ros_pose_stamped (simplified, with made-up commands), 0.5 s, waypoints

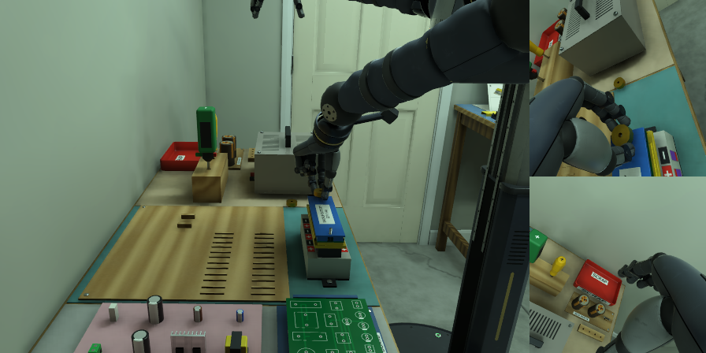R 484 -156 437, 0 0 -100, 100 0 0, 96, tips 15 -12 123, 21 106 124, 4 106 125, -13 107 122, -28 104 102. L 378 215 100, -1 0 -100, -33 94 0, 19, tips 15 -29 125, 24 -62 126, 7 -63 126, -9 -40 60, -20 -39 54. Base. Camera 443 1026 430, 6 -93 -35, -100 -6 1
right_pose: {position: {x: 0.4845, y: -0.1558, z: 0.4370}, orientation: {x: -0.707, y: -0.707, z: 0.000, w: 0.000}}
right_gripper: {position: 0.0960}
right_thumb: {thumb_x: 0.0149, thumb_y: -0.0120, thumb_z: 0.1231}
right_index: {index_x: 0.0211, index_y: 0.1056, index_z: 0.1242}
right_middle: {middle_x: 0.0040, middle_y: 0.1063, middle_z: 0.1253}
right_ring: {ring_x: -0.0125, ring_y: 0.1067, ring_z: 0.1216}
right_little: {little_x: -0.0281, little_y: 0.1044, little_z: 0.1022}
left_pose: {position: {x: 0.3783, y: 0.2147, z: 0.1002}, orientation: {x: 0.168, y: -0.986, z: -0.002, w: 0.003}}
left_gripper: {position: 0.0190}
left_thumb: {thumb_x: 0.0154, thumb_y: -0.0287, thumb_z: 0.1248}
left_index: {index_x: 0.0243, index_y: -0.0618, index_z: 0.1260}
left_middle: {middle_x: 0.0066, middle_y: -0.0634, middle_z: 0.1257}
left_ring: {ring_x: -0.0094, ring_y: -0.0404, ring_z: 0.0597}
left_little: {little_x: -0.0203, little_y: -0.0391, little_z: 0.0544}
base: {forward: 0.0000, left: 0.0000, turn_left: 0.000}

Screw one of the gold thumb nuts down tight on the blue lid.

right_pose: {position: {x: 0.4844, y: -0.1557, z: 0.4367}, orientation: {x: -0.707, y: -0.707, z: 0.000, w: 0.000}}
left_pose: {position: {x: 0.3787, y: 0.2141, z: 0.1002}, orientation: {x: -0.240, y: -0.971, z: 0.000, w: 0.001}}
left_gripper: {position: 0.0041}
left_thumb: {thumb_x: 0.0154, thumb_y: -0.0437, thumb_z: 0.1207}
left_index: {index_x: 0.0228, index_y: -0.0555, index_z: 0.1239}
left_middle: {middle_x: 0.0056, middle_y: -0.0569, middle_z: 0.1232}
left_ring: {ring_x: -0.0097, ring_y: -0.0414, ring_z: 0.0568}
left_little: {little_x: -0.0208, little_y: -0.0402, little_z: 0.0521}
